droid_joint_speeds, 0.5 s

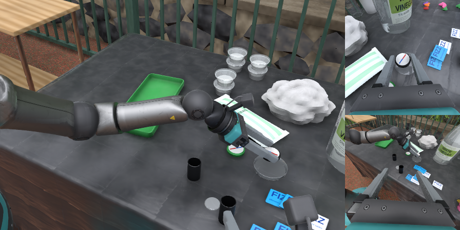R joints 42 34 -18 102 -86 84 -36, 444 -56 224, 15 85 -50, 98 -19 -3, 80. L joints 33 32 -22 81 -141 49 2, 623 238 54, 79 -18 -59, -22 -98 1, 45. Torso joints 124. Camera 260 -326 647, 16 77 -61, 98 -20 0

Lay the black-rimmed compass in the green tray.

[0.00, 0.00, 0.00, 0.00, 0.00, 0.00, 0.00, 0.00, -0.38, 0.37, 0.32, 0.66, -0.04, 0.31, 0.43, 0.53, 0.000]
